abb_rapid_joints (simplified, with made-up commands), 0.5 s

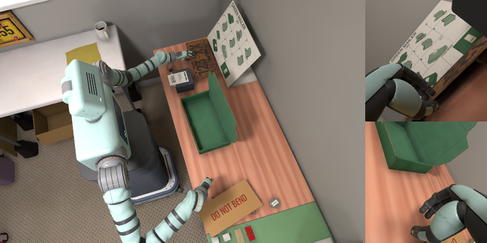R joints -6 59 -5 121 81 -67 10, 357 -321 965, 2 2 -100, 82 57 2, 24, tips 13 21 104, 18 58 105, 3 58 105. L joints 11 24 23 59 120 -33 -90, 530 489 880, 70 0 -72, -72 1 -70, 10, tips 13 -27 104, 18 -49 106, 3 -51 106. Torso joints 366. Base. Camera 263 -482 2202, 6 39 -92, 96 -27 -5
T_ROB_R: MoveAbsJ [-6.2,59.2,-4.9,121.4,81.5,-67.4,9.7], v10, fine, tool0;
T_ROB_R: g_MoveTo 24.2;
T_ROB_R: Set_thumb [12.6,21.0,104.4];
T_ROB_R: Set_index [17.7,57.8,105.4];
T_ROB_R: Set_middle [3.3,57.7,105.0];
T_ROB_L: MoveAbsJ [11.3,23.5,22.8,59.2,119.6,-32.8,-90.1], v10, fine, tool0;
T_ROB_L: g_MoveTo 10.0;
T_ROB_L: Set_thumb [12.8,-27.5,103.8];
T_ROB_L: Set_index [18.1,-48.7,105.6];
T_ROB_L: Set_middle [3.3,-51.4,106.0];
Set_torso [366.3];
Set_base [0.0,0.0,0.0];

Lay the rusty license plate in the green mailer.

T_ROB_R: MoveAbsJ [-6.2,59.3,-4.9,121.4,81.6,-67.4,9.7], v10, fine, tool0;
T_ROB_R: g_MoveTo 23.8;
T_ROB_R: Set_thumb [12.9,21.1,104.6];
T_ROB_R: Set_index [17.6,57.7,105.0];
T_ROB_R: Set_middle [3.3,57.5,105.3];
T_ROB_L: MoveAbsJ [8.1,27.4,17.1,66.2,118.1,-26.9,-83.9], v60, fine, tool0;
T_ROB_L: g_MoveTo 0.0;
T_ROB_L: Set_thumb [13.7,-34.3,102.0];
T_ROB_L: Set_index [17.6,-42.6,103.6];
T_ROB_L: Set_middle [3.5,-45.8,103.9];
